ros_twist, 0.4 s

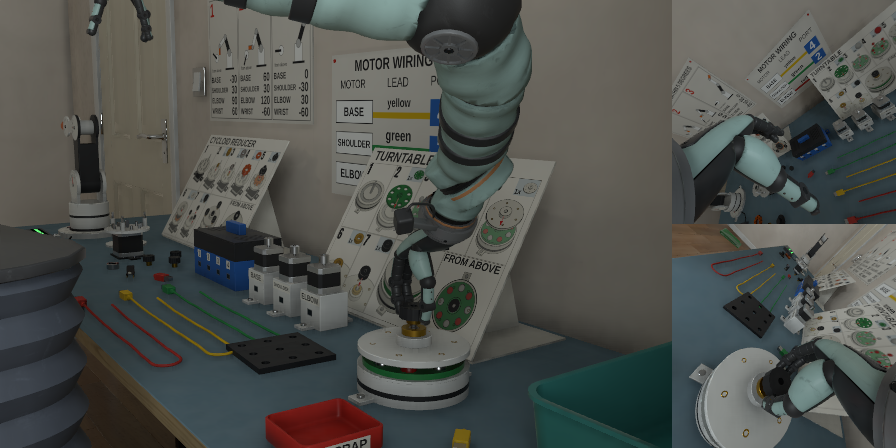R 511 -247 98, -1 -2 -100, 49 87 -2, 38, tips 12 14 104, 20 65 105, 5 65 105. L 478 292 455, -1 0 -100, -100 0 1, 81, tips 13 10 103, 18 -89 104, 3 -90 105. Base. Camera -203 -724 339, 76 64 -16, 64 -76 0

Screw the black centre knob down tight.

right_twist: {linear: {x: 0.002, y: 0.001, z: 0.000}, angular: {x: 0.03, y: 0.00, z: 1.98}}
right_gripper: {position: 0.038}
right_thumb: {thumb_x: 0.000, thumb_y: 0.000, thumb_z: 0.000}
right_index: {index_x: 0.000, index_y: 0.000, index_z: 0.000}
right_middle: {middle_x: 0.002, middle_y: 0.000, middle_z: 0.000}
left_twist: {linear: {x: 0.001, y: -0.001, z: 0.000}, angular: {x: 0.00, y: 0.00, z: 0.00}}
left_gripper: {position: 0.081}
left_thumb: {thumb_x: 0.000, thumb_y: 0.000, thumb_z: 0.000}
left_index: {index_x: 0.000, index_y: 0.000, index_z: 0.000}
left_middle: {middle_x: 0.000, middle_y: 0.000, middle_z: 0.000}
cmd_vel: {linear: {x: 0.000, y: 0.000}, angular: {z: 0.000}}
